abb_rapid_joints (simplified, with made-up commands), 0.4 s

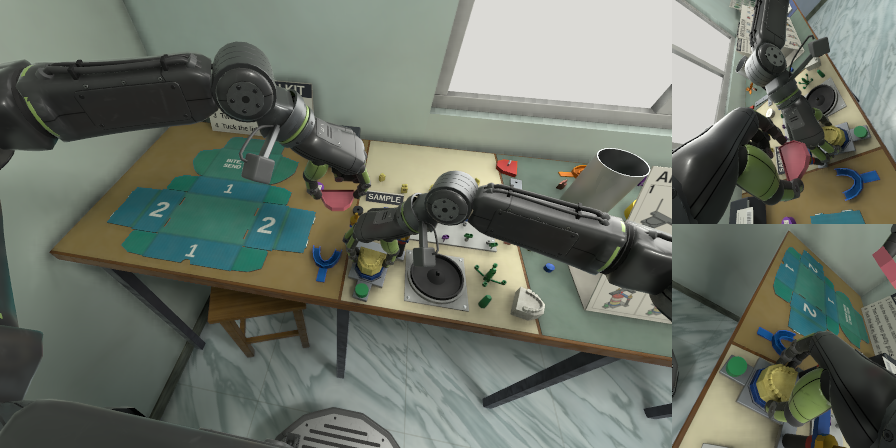R joints 73 31 -88 100 84 -50 -15, 438 3 50, 0 0 -100, 17 99 0, 46, tips 15 14 124, 24 74 126, 6 77 125, -10 43 56, -22 42 51. L joints 103 46 -95 113 98 -51 -15, 448 70 215, 18 2 -98, -19 98 -1, 34, tips 15 -11 124, 15 -77 125, 6 -43 69, -10 -41 61, -22 -40 56. Torso joints 447. Base. Camera 99 14 561, 63 11 -77, 17 -98 0
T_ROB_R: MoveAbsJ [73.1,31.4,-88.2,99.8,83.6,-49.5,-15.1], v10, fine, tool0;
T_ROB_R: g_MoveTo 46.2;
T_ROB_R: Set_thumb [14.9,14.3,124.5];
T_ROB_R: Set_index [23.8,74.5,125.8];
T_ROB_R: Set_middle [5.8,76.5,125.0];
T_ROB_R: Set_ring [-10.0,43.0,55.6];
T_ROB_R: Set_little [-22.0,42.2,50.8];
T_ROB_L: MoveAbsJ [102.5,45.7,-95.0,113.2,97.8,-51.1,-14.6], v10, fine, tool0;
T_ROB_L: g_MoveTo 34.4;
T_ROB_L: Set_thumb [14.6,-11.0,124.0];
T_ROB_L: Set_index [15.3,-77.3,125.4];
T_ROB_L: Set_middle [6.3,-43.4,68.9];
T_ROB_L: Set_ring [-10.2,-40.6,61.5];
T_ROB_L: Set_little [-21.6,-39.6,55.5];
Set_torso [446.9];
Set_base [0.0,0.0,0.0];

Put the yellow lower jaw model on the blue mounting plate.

T_ROB_R: MoveAbsJ [72.3,31.3,-88.4,99.3,83.2,-49.0,-15.6], v20, fine, tool0;
T_ROB_R: g_MoveTo 31.4;
T_ROB_R: Set_thumb [14.7,27.1,123.4];
T_ROB_R: Set_index [23.8,69.4,124.3];
T_ROB_R: Set_middle [6.3,70.2,123.1];
T_ROB_R: Set_ring [-10.1,43.2,55.5];
T_ROB_R: Set_little [-21.6,42.2,50.9];
T_ROB_L: g_MoveTo 19.4;
T_ROB_L: Set_thumb [14.7,-15.6,124.1];
T_ROB_L: Set_index [15.7,-72.4,124.8];
T_ROB_L: Set_middle [6.3,-43.5,68.8];
T_ROB_L: Set_ring [-10.4,-40.0,62.1];
T_ROB_L: Set_little [-21.2,-39.6,55.4];
Set_base [0.2,-0.1,0.0];
